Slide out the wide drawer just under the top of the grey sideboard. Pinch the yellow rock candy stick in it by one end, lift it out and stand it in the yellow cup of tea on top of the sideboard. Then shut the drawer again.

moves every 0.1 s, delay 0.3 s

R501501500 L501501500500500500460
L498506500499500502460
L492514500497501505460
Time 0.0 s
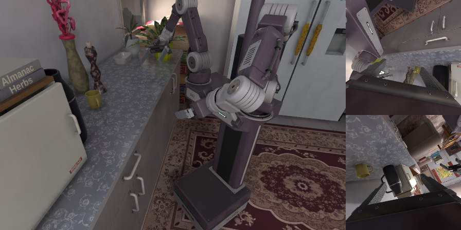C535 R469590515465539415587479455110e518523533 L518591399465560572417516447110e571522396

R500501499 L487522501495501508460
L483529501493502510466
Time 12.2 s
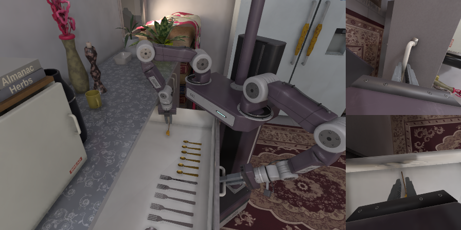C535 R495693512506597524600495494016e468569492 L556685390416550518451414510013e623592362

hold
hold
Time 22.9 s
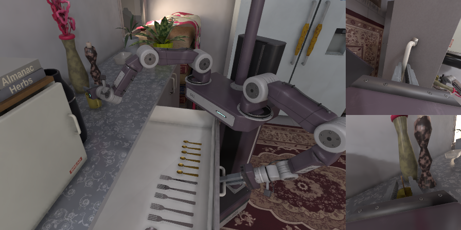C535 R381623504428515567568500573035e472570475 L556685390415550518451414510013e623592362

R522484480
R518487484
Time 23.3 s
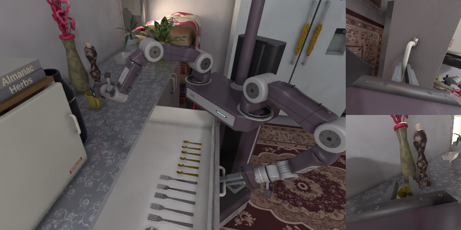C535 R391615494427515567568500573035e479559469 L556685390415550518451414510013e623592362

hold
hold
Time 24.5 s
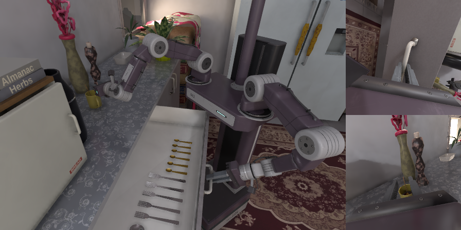C535 R396611489428515568568500573035e482556467 L540685394416551517450414510013e602595355

L452501508
L452501508
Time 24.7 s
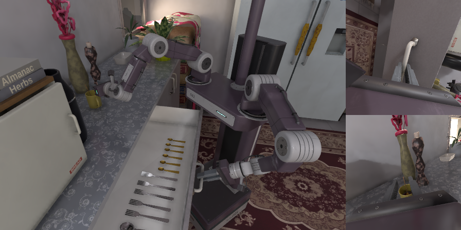C535 R396611489428515568568500573035e482556467 L529685396415551517450414510013e585596354

L452501508
L452501508
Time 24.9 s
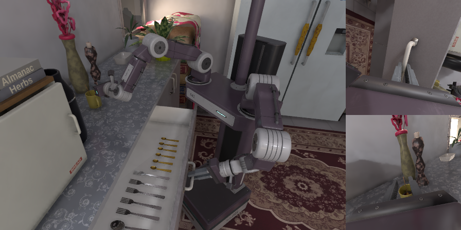C535 R396611489428515568568500573035e482556467 L519685398415550517451414510013e568597357

L452501508
L452501508
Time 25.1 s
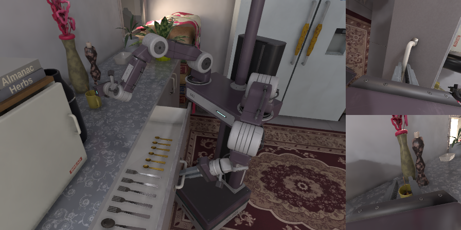C535 R396611489428515568568500573035e482556467 L509685400415550517451414509013e552596364

L452501508
L452501508
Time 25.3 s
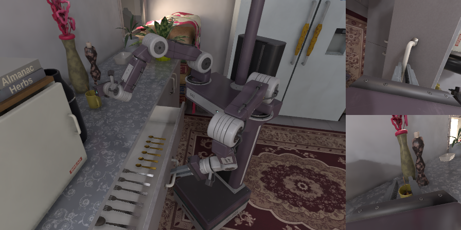C535 R396611489428515568568500573035e482556467 L496685402415550517451414509013e536593377

L452501508
L455501507
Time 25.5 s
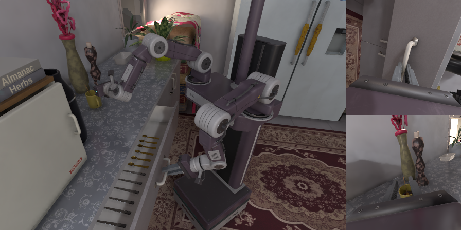C535 R396611489428515568568500573035e482556467 L486685405415550517451413509013e529591386

L459501506
L466501505
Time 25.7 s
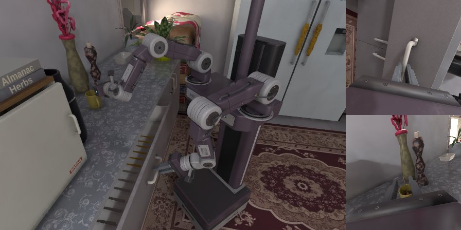C535 R396611489428515568568500573035e482556467 L475685407415550517451413509013e525589393

L472501504
L480501502
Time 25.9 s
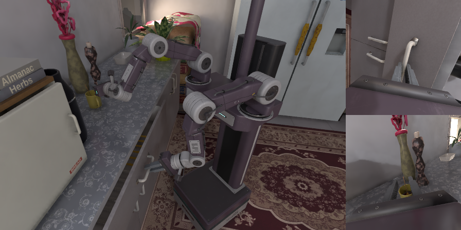C535 R396611489428515568568500573035e482556467 L468685408415550517451413510013e524589395

L487501501
L497501499
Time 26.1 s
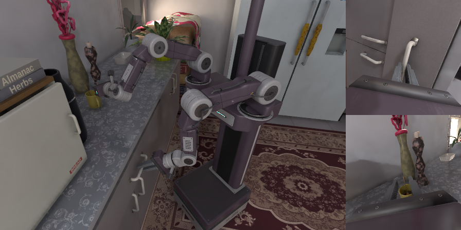C535 R396611489428515568568500573035e482556467 L460685410415550517451413510013e522589399

L499500499
hold
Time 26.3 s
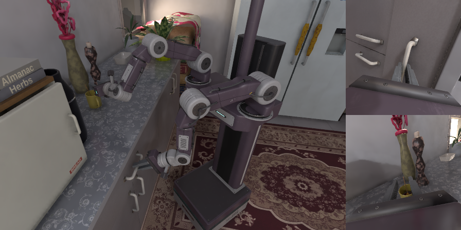C535 R396611489428515568568500573035e482556467 L454685411415550518451413510013e521590402

hold
L499500498
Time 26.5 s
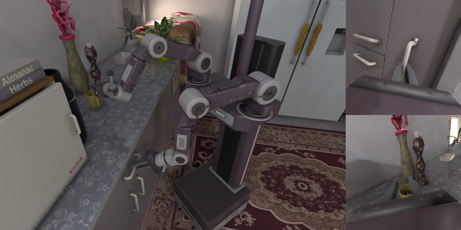C535 R396611489428515568568500573035e482556467 L453685411415550518451413510013e521590402

hold
L499500498500500500523
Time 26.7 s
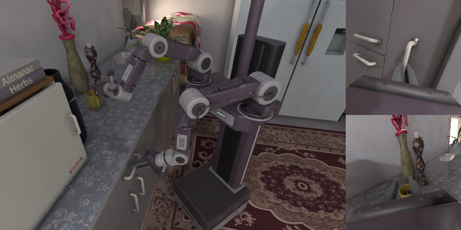C535 R396611489428515568568500573035e482556467 L453685411415550518451413510013e521590402

hold
L499501499
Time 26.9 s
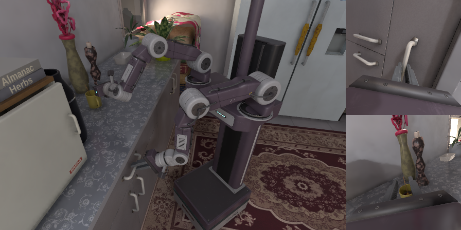C535 R396611489428515568568500573035e482556467 L453685411415550518451413510013e521590402

hold
L503501500
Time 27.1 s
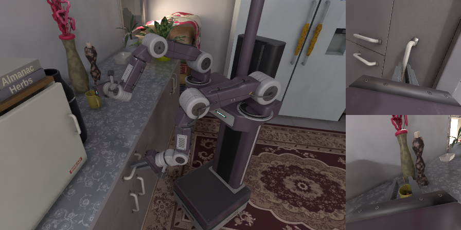C535 R396611489428515568569500573035e482556467 L453685411415550518451413510034e521590402

L508497499
L513493498
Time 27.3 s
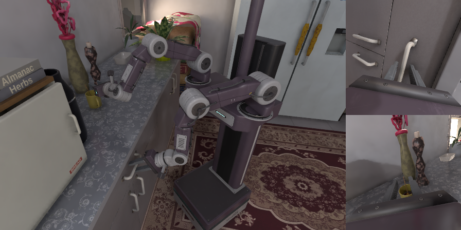C535 R396611489428515568568500573035e482556467 L452685411415550518451413510036e521590402

L520489496
L525487495
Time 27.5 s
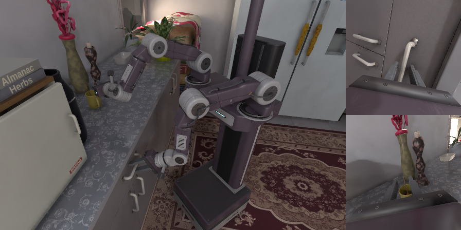C535 R396611489428515568568500573035e482556467 L453685411415550518451413510036e521590402

L527485495
L528485495
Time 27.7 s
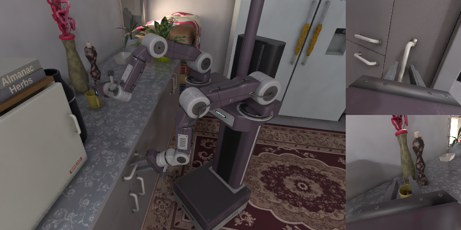C535 R396611489428515568569500573035e482556467 L456683410415550518451413510036e522586400

L526486495
L523488496
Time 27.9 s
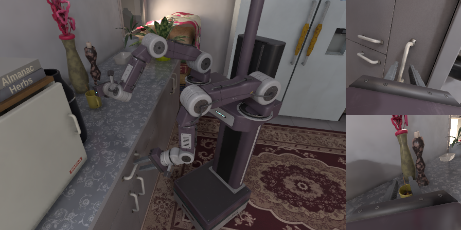C535 R396611489428515568569500573035e482556467 L460681409415550518451414510036e522584398

L516491497
L510495499
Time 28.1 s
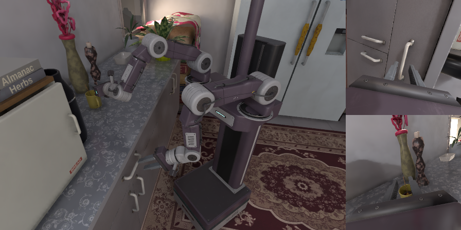C535 R396611489428515568569500573035e482556467 L468677408415550517451414510036e524579394

L505498500
hold
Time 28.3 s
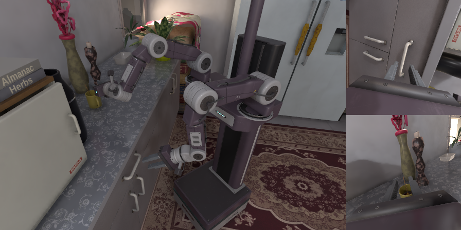C535 R396611489428515568569500573035e482556467 L472674407415550517451414510036e526577392

L501501500
hold
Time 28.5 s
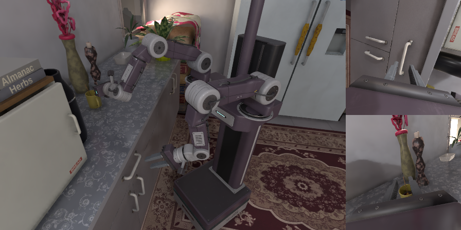C535 R396611489428515568569500573035e482556467 L473673406415550518451413510036e526577392

hold
L501501500
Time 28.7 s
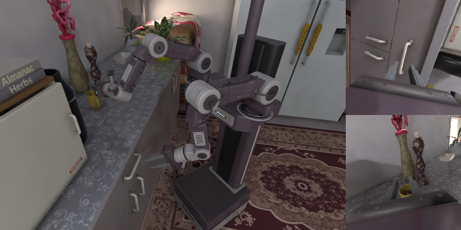C535 R396611489428515568569500573035e482556467 L474673406415550518451413510036e526577391

hold
hold
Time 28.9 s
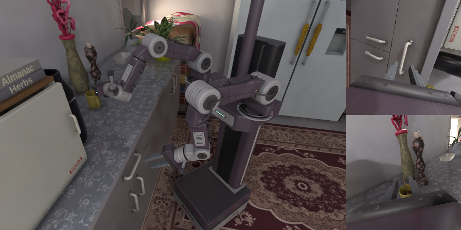C535 R396611489428515568568500573035e482556467 L474673406415550518451413510036e526577391

hold
hold
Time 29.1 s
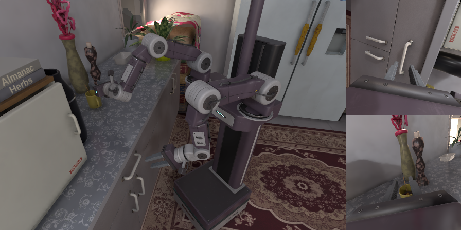C535 R396611489428515568568500573035e482556467 L474673406415550518451413510036e526577391

hold
hold
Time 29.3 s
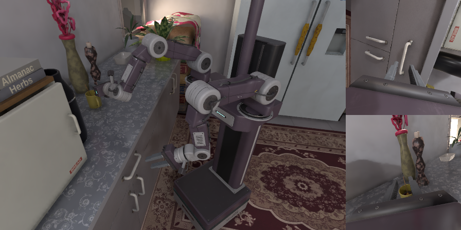C535 R396611489428515568568500573035e482556467 L474673406415550518451413510036e526577391

hold
hold
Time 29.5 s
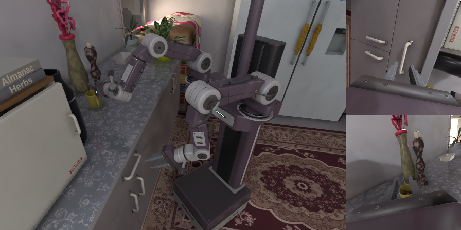C535 R396611489428515568568500573035e482556467 L474673406415550518451413510036e526577391

hold
hold
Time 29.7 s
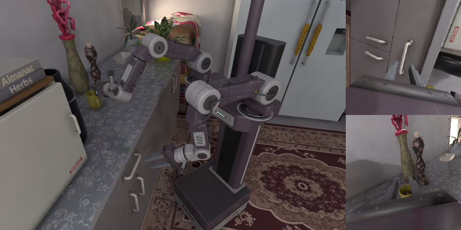C535 R396611489428515568568500573035e482556467 L474673406415550518451413510036e526577391

hold
hold
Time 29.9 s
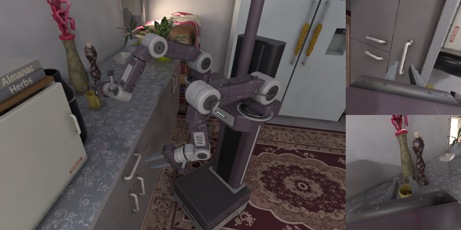C535 R396611489428515568568500573035e482556467 L474673406415550518451413510036e526577391

hold
hold
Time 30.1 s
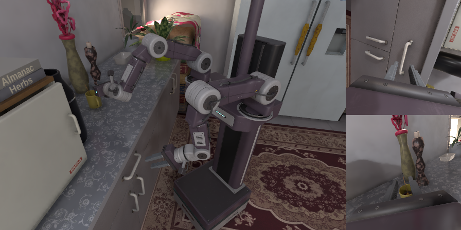C535 R396611489428515568568500573035e482556467 L474673406415550518451413510036e526577391

done
